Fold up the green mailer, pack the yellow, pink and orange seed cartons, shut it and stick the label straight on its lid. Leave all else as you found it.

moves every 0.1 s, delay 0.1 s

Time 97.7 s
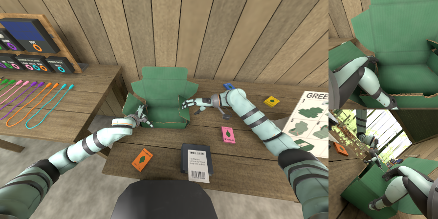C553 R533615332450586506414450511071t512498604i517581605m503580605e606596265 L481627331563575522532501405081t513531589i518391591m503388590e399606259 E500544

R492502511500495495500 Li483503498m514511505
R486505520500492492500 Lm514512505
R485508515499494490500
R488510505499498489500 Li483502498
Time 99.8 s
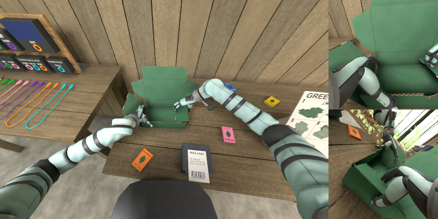C553 R525626339492600501400492504052t512506604i518570605m504571605e596586283 L481627331562575522532502405081t513531588i518391591m503388590e399606259 E500544

R501506500500500494500t500508500i500497500m500499500
R501507500499500495500i500496500m500497500 Li480497493m514519507
R502509499499500496500t500505500m500498501 Lt498499501
R503512499499500496500
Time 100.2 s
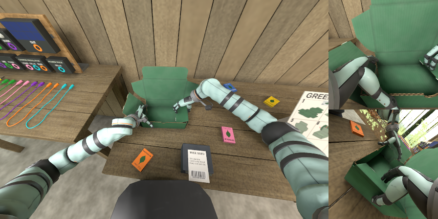C553 R526627339499600501400499504048t513510604i518570605m504572604e595585284 L481627331562575522532502405081t513531589i518391591m503388590e399606259 E500544

R504514499499500496500 Lm514520508
R505516499499500496500i500496500m500498501 Li480497492
R506517499 Li479497492m514521508
R508516499 Lt499500500
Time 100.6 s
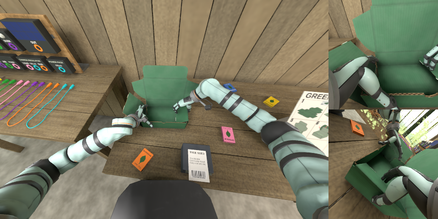C553 R526628340500600501400500504049t513511605i517571605m504573604e595585285 L481627331563575522532501405081t512531589i518391591m503387590e400606260 E500544

R509516499499500495500 Lm514522508
R509516500 Li479496492
R509516500 Lm514523508
R509516499 Li479496491
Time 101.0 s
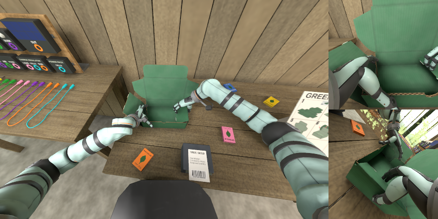C553 R527628340499600501400499504050t513513605i518575605m504577604e596586285 L482627332563575522532502405081t512531589i518391590m503387590e400606260 E500544

hold
Lt501500500m514524508
Li478496491
Lm514525508
Li478495490
hold
Lm514526508
R508516500499500495500
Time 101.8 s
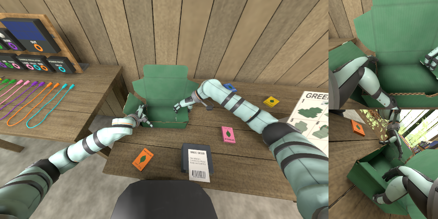C553 R528628340499600501400499505050t513514604i517576604m504578604e596586284 L482627331562575522532502405081t513531589i518391590m503387590e400606260 E500544

R509516500499500500500
R511515500499500505500 Li477494489m514527508
R511514499499500508500
R510513499500500508500
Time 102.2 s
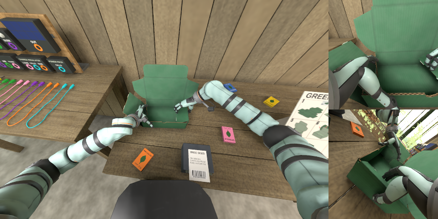C553 R528629339491600501401491504051t513515604i518578604m504580604e598588282 L482627331563575522532502405081t513531589i518391590m503388590e400606260 E500544

R507510500500500503500 Lm513527508
Li476493488
Lt501500499i476493487m513527508
hold
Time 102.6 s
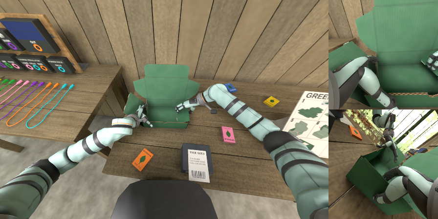C553 R529630339480598501402480504050t513515604i518577604m504578605e598591279 L482627331563575522532502405081t513531589i519392591m504388590e400606260 E500544

Li476492486
Lt501500500m513528508
Lt502500500i476492485
Li476491485
Lm512528507
Lt501500500i476491484
R504508499499500492500 Li476490484
R503509499499500485500
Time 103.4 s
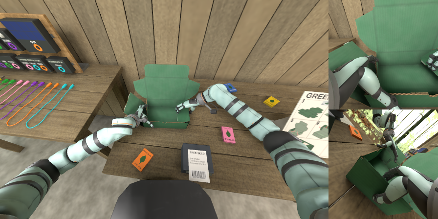C553 R529630339482598501402482504050t513515604i518577604m504578605e598591279 L482627331562575522532502405081t516532588i519392591m504389590e400606260 E500544

R503510500499500482500
R504511500499500483500 Lt501500501i476489484m512529508
R505512500499500488500 Li476489483
Lt498500501
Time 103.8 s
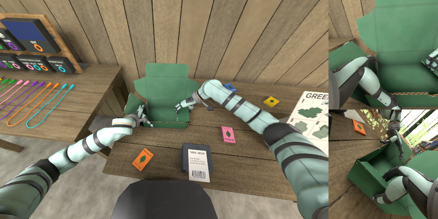C553 R529629340500600501400500504050t513514604i517576604m504577604e597586284 L482627331563575522531502405081t517532588i519391591m504388590e400606260 E500544

Lt496500500
Li476489482
R507514499 Lm512530508
R507514499499500496500 Li476489481
R507514499499500502500
